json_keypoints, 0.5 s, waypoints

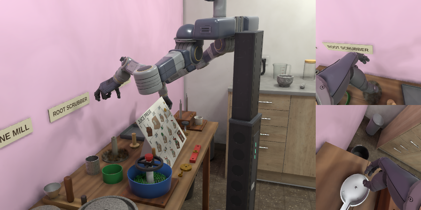R 565 -270 56, -1 37 -93, 4 -93 -37, 18, tips 15 31 124, 24 63 126, 6 63 125, -10 40 66, -22 39 60. L 489 317 337, 35 -36 -87, -72 -70 0, 86, tips 15 4 124, 24 -97 126, 6 -97 126, -10 -40 66, -21 -39 59. Base. Camera -522 1300 725, 56 -77 -30, -82 -57 -4
{"right": {"points": [566.6, -314.9, 167.4, 564.3, -252.8, 63.0, 565.8, -287.8, 49.0], "thumb": [15.1, 30.5, 124.4], "index": [23.6, 63.4, 125.8], "middle": [6.5, 63.1, 125.3], "ring": [-9.8, 40.2, 66.4], "little": [-21.6, 39.2, 59.6]}, "left": {"points": [446.9, 359.9, 441.4, 450.7, 279.9, 337.5, 526.7, 353.8, 337.5], "thumb": [14.7, 3.8, 124.3], "index": [24.0, -97.3, 125.6], "middle": [6.2, -97.2, 125.5], "ring": [-9.6, -40.4, 66.1], "little": [-21.1, -38.8, 59.5]}, "base": [0.0, 0.0, 0.000]}

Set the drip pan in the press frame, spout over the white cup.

{"right": {"points": [566.6, -315.4, 128.8, 564.2, -253.5, 24.4, 565.7, -288.0, 10.5], "thumb": [15.2, 30.6, 124.5], "index": [23.6, 63.3, 125.9], "middle": [6.4, 62.8, 125.4], "ring": [-9.9, 41.0, 66.0], "little": [-21.4, 39.3, 59.5]}, "left": {"points": [446.9, 359.9, 441.4, 450.8, 280.0, 337.4, 526.6, 353.6, 337.4], "thumb": [14.8, 3.7, 124.4], "index": [24.0, -97.5, 125.6], "middle": [6.1, -97.0, 125.4], "ring": [-9.6, -40.6, 66.0], "little": [-20.9, -38.7, 59.5]}, "base": [0.1, 0.0, 0.000]}
